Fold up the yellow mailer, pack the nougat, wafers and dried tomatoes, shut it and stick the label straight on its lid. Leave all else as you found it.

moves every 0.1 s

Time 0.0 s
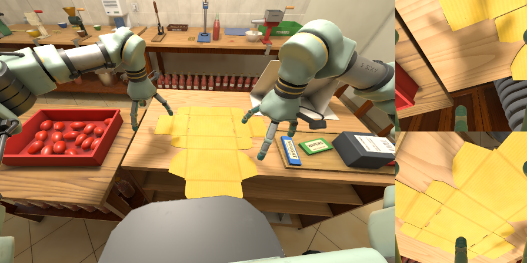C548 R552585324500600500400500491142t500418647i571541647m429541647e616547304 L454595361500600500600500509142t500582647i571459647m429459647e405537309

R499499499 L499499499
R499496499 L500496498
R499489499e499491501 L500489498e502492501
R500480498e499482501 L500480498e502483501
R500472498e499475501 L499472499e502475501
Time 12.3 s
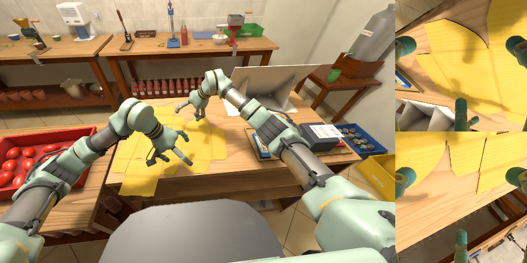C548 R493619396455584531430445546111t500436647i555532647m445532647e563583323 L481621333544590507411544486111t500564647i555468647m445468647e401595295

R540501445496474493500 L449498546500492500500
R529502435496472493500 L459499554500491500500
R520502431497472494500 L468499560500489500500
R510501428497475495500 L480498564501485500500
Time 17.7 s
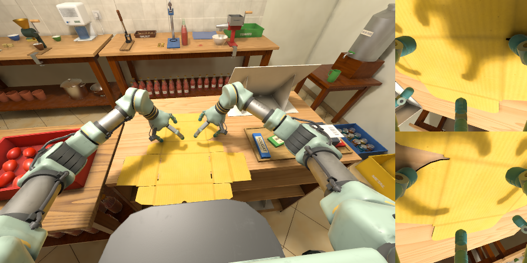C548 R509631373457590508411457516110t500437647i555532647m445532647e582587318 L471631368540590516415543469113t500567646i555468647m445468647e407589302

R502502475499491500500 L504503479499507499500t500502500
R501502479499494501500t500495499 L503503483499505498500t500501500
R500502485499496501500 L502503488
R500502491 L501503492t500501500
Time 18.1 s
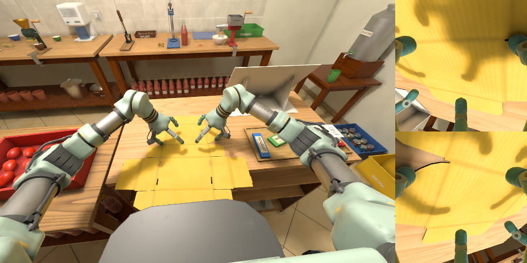C548 R509631367457590505410457509111t500436646i555532647m445532647e585588316 L472631363541590513414543474112t500566646i555468647m445468647e404590301

Lt500501500
Rt500497500 Lt500501500
Lt500500501
hold
R501502499499500501500 L502503498
R501501501499499501500t500498500 L503503498500498499500
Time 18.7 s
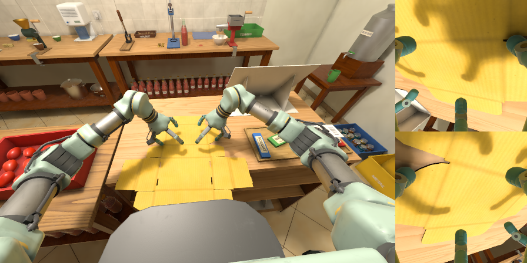C548 R509631367457590504410457508111t500436646i555532647m445532647e586587316 L472631363541590513414543474111t500565647i555468647m445468647e404590301

R501501505500497501500 L504503500500496499500
R502501510500495501500 L505503501500494498500t500499500
R503501512500494501500 L505503502500494498500t500499500
R502501510500494501500 L505503502500495498500
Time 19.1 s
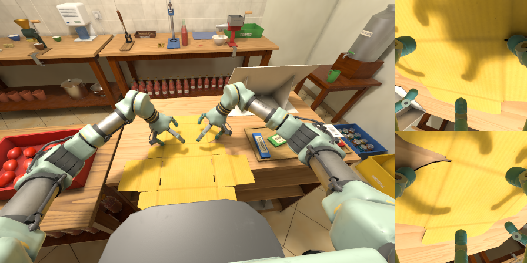C548 R510631370457590501410457504111t500436646i555532647m445532647e584586318 L473631364540590516415543468112t500565647i555468647m445468647e405590301

R502501507t500498500 L505503501500497498500t500498500
L504503500500498498500
Lt500497500
Rt500498500
Lt500496501
hold
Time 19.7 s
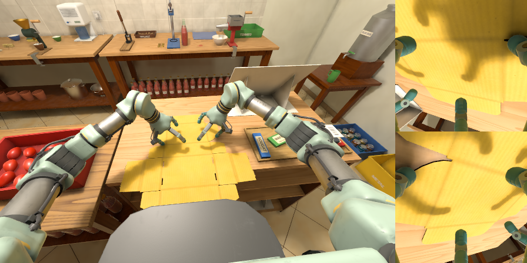C548 R510631371457590501410457502111t500436647i555532647m445532647e583585319 L473631365539591516416542466112t500565646i555468647m445468647e406591302

R500499500t500508500i493496500m507496500 L503500499t500498501i493505500m507504500
R501495500t500512500i490494500m510494500 L502496499i490506500m510506500
R501487499i490494500m510494500 L501488498i490506500m510506500
R502477499t500496500i490494500m510494500 L500478498t500498500i489506500m510506500
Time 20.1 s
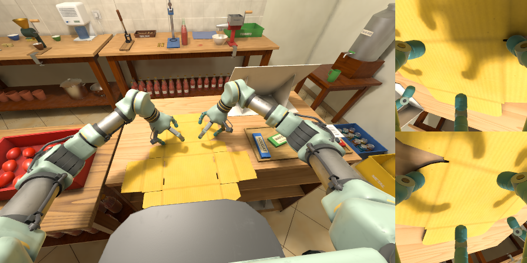C548 R510629371457590500410457501089t500447647i545526647m455526647e583584318 L473629364540590516417543466096t500564647i545474647m455474647e405590301

R502474498i490494500m510494500 L498474498i489506500m510506500
R502477498t500499500i495497499m505497499 L498478498t500489500i490506499m510506499
R503486497500499503500t500520499i482490496m518490496 L501486493502503499500t500474498i476514493m524514493
R506493497501498506500t500510500i497499500m503499500 L505494484506508498500t500495500i499501500m502501500
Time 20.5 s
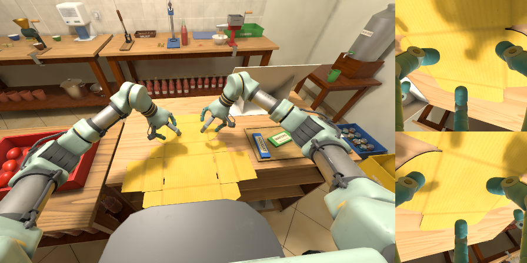C548 R512622371455589500411455501065t500451647i532518645m468518645e585580319 L473622363541589517416545468056t500547646i527485644m473484644e404587302

R510499495502496512500t500511500 L511499471512516497500t500496500
R515501493503494518500t500508499i495497499m505497499 L517502457519523497500t500498500i508495503m492495503
R518502491504493522500t500520496i479487493m521487493 L521503447523528496500t500491500i505497501m495497501
R520501491505494524500t500501500i502501500m498501500e523531473 L524503442526530496500
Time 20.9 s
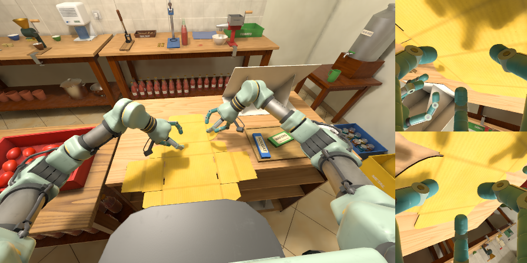C548 R516622369436577500423436492040t500466645i522512643m478512643e593587313 L480623347551582524415552505067t500544646i535480646m465480646e397593294

R520501491506494525500t500496501i510506502m490506502e519531472 L524503443528529497500
R520502492506495525500t500493502i514508504m486508504e515530473 L524504443529528498500
R517504492506495522500 L521506448527525499500
R513506493505496518500 L517508456523520499500
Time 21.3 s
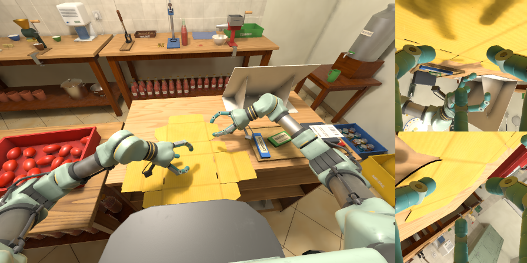C548 R523623366416555500446418482065t500459646i535520647m465520647e600598303 L488625328563571532425543551067t500542647i536479646m464479646e390602282

R506508495504498513500 L512512470516514499500
R500511497502499507500 L506518483
R496512498 L502520494
R495510498 L500517498500500500500
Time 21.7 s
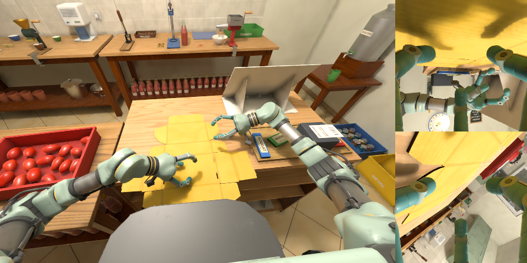C548 R523627365412547500454414479065t500459647i535520647m465520647e599603299 L491631322566567534431537562067t500542647i536479646m464479646e389608275

R496506498 L500511499502502501500
L502505498505505503500
L504501497510510505500
L506499495516515508500
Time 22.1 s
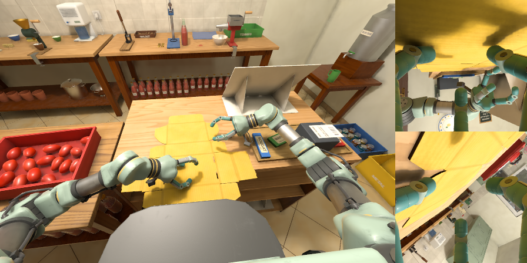C548 R522628365412547500454414479065t500459647i535520647m465520647e599604299 L492633322566567534435529570066t500542647i535479646m464479646e389609274

L507499494519519510500
L508500493521521511500
R498499499 L508501494519519510500i504501501
R493499498 L506501496515515508500
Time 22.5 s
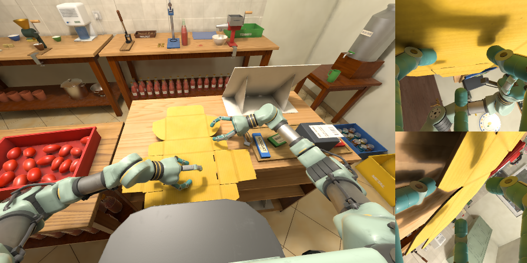C548 R522628365412547500454414479065t500459647i535520647m465520647e599604299 L494633320566567534453502588065t500542647i533479646m464479646e389605278

R486499497500500501500 L504500497510510505500i505501501
R479499495501500502500 Li506501501
R474498495
R473497495502499501500
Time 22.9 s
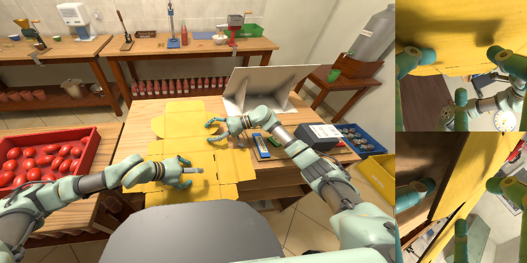C548 R514628364411545500456413478065t500459647i535520647m465520647e596606299 L495633319566567533459495591066t500542647i533479646m464479646e390604279

R475496495 Li507502502
R480497496502499500500
R487497497502499500500 Li507502502
R493498498 Li508502501
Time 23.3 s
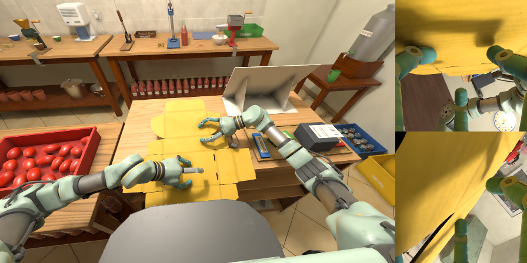C548 R507628363411545500456414475065t500459647i535520647m465520647e592607301 L495633319566567533459495591066t500542647i534479647m464479646e390604280

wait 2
Li508502501
Li509502501
Rt500505500i495498500m505497500 L498501501497496498500
R500498499 L495501503490489495500e499503495
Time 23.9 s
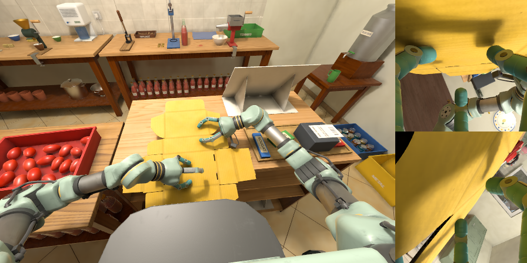C548 R507628363411545500456414475064t500460647i535520647m465520647e592607301 L495633319567567533458496591066t500542647i535479647m464479646e390604279

R500497498502499500500t500505500i495497500 L492502505482481491500e499507491
R500496497503498500500t500505500i495497500m505497500 L489502506476475488500i509502500
R500496497504498501500t500505500i495497500m505497500 L488505506474474487500
Rt500505500i495497500m505497500 L489509505476476488500
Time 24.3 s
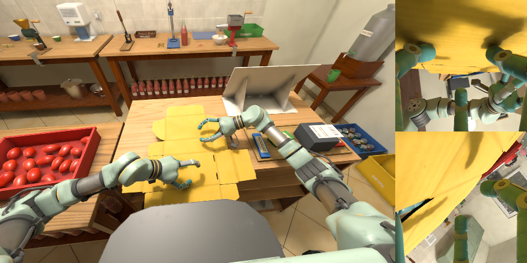C548 R507627363411545500457414472050t500466647i528516647m472516647e592607300 L492633321567566534437525574066t500539646i538480647m464479646e389608275

R500496498503499501500t500499500i495497500m505497500 L491512503481481491500i506501500
R500495497504498500500i495497500m505497500 Lt500506501
R501493495508496500500i495497500m505497500 Lt500510502i502501500
R502491492512494501500i495497500m505497500 Lt500513503i500501500
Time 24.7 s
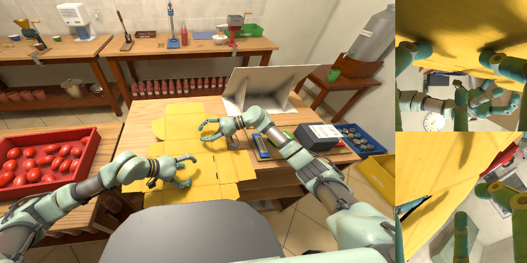C548 R507626362410544500459415466043t500463647i522513647m477513647e593607300 L490634323567566535430540559063t500532644i541479647m464479646e390611272

R503489489516492502500i495497500m505497500 Lt500516504i499502501
R504487487519491502500i495497500m505497500 Lt500518504i498502501
R504486486521490502500t500502500i495497500m505497500 Lt500520504i497502500
R504487485522490502500i495497500m505497500 Lt500522504i497501500
